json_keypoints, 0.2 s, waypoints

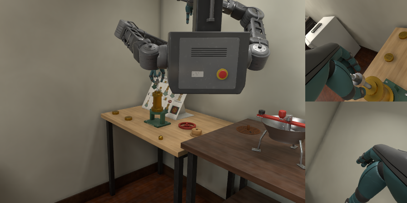R 517 14 694, 52 1 -85, 84 -19 51, 96, tips 15 -12 123, 21 106 124, 4 106 125, -13 107 122. L 455 209 298, 0 -1 -100, 22 -97 1, 37, tips 15 -21 125, 24 -73 126, 6 -73 125, -10 -40 66. Base. Camera -1128 221 564, 97 1 -25, 1 -100 0
{"right": {"points": [454.7, 13.5, 796.6, 468.4, 25.4, 664.6, 565.8, 3.4, 723.7], "thumb": [15.0, -12.1, 123.1], "index": [21.1, 105.7, 124.2], "middle": [4.0, 106.3, 125.3], "ring": [-12.5, 106.7, 121.6]}, "left": {"points": [455.3, 209.8, 417.9, 461.3, 181.1, 298.0, 448.5, 236.9, 297.7], "thumb": [15.1, -20.5, 124.6], "index": [24.0, -72.9, 125.5], "middle": [6.1, -72.7, 125.2], "ring": [-9.8, -40.0, 65.7]}, "base": [0.0, 0.0, 0.000]}

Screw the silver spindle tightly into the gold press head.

{"right": {"points": [454.8, 13.5, 796.4, 468.5, 25.4, 664.3, 565.9, 3.5, 723.4], "thumb": [14.9, -12.0, 123.1], "index": [21.1, 105.6, 124.3], "ring": [-12.6, 106.7, 121.6]}, "left": {"points": [455.0, 209.8, 417.9, 472.9, 186.8, 298.0, 437.0, 231.2, 297.7], "thumb": [15.3, -20.6, 124.7], "ring": [-9.8, -40.2, 65.3]}, "base": [0.1, 0.0, 0.000]}
